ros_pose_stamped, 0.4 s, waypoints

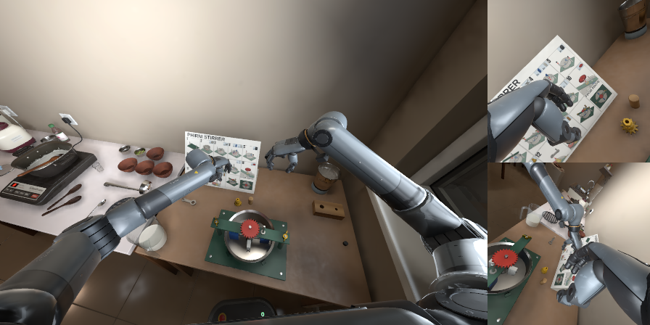R 537 -167 350, 0 1 -100, 42 91 1, 44, tips 17 17 124, 26 77 125, 6 77 124, -13 40 67. L 666 55 171, 2 -3 -100, -83 56 -4, 44, tips 17 -16 124, 26 -77 125, 6 -77 125, -13 -40 67. Base. Head -4 46. Camera 149 -6 798, 68 -5 -73, -7 -100 0
right_pose: {position: {x: 0.5368, y: -0.1674, z: 0.3496}, orientation: {x: -0.214, y: -0.977, z: -0.004, w: 0.000}}
right_gripper: {position: 0.0439}
right_thumb: {thumb_x: 0.0169, thumb_y: 0.0168, thumb_z: 0.1235}
right_index: {index_x: 0.0263, index_y: 0.0771, index_z: 0.1248}
right_middle: {middle_x: 0.0056, middle_y: 0.0772, middle_z: 0.1245}
right_ring: {ring_x: -0.0131, ring_y: 0.0403, ring_z: 0.0671}
left_pose: {position: {x: 0.6659, y: 0.0553, z: 0.1709}, orientation: {x: -0.469, y: 0.883, z: -0.021, w: 0.002}}
left_gripper: {position: 0.0443}
left_thumb: {thumb_x: 0.0169, thumb_y: -0.0163, thumb_z: 0.1236}
left_index: {index_x: 0.0263, index_y: -0.0769, index_z: 0.1247}
left_middle: {middle_x: 0.0056, middle_y: -0.0772, middle_z: 0.1247}
left_ring: {ring_x: -0.0131, ring_y: -0.0402, ring_z: 0.0666}
base: {forward: 0.0000, left: 0.0000, turn_left: 0.000}
head: {pan: -0.072, tilt: 0.802}

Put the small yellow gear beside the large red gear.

right_pose: {position: {x: 0.5297, y: -0.1676, z: 0.3520}, orientation: {x: -0.214, y: -0.977, z: -0.005, w: -0.004}}
right_thumb: {thumb_x: 0.0168, thumb_y: 0.0163, thumb_z: 0.1235}
right_index: {index_x: 0.0262, index_y: 0.0774, index_z: 0.1248}
right_middle: {middle_x: 0.0056, middle_y: 0.0773, middle_z: 0.1245}
right_ring: {ring_x: -0.0131, ring_y: 0.0403, ring_z: 0.0672}
left_pose: {position: {x: 0.6598, y: 0.0550, z: 0.1746}, orientation: {x: -0.469, y: 0.883, z: -0.023, w: 0.006}}
left_gripper: {position: 0.0440}
left_thumb: {thumb_x: 0.0170, thumb_y: -0.0162, thumb_z: 0.1235}
left_index: {index_x: 0.0262, index_y: -0.0776, index_z: 0.1247}
left_middle: {middle_x: 0.0056, middle_y: -0.0765, middle_z: 0.1247}
left_ring: {ring_x: -0.0131, ring_y: -0.0402, ring_z: 0.0660}
base: {forward: -0.0018, left: 0.0000, turn_left: 0.000}
